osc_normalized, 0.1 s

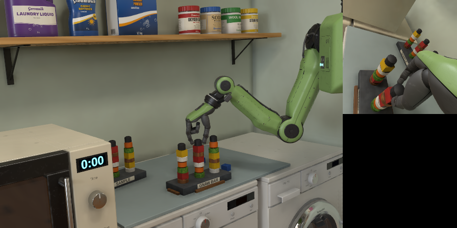R 531 -137 179, 0 0 -100, 100 7 0, 16, tips 12 25 125, 15 68 126, 6 44 70, -10 42 62. Base. Camera 587 1205 508, 3 -99 -17, -100 -2 -5

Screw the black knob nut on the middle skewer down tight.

[0.000, 0.000, 0.000, 0.000, 0.000, 0.000, 0.68, -0.039, 0.017, 0.001, 0.040, -0.015, 0.001, 0.000, 0.000, 0.000, 0.000, 0.000, 0.000, 0.000, 0.000, 0.000]
